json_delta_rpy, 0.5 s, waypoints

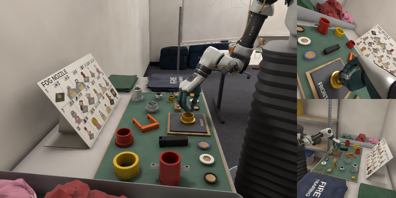R 403 -342 104, 0 0 -100, 86 -51 0, 17, tips 16 31 125, 24 63 125, 6 63 125, -10 43 56, -22 42 51. Base. Camera 1108 -15 490, -72 -55 -42, -60 80 -2

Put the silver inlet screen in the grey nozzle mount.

{"arm": {"position": {"x": -2.4, "y": 0.0, "z": -16.7}, "rotation": {"roll": 0.0, "pitch": 0.1, "yaw": 0.0}, "grip": 0.02, "thumb": {"thumb_x": 1.5, "thumb_y": 12.0, "thumb_z": -3.2}, "index": {"index_x": -0.5, "index_y": -7.0, "index_z": -2.0}, "middle": {"middle_x": -0.1, "middle_y": -4.8, "middle_z": -1.6}, "ring": {"ring_x": -0.9, "ring_y": 0.0, "ring_z": -0.1}, "little": {"little_x": 0.6, "little_y": -0.8, "little_z": 0.3}}}
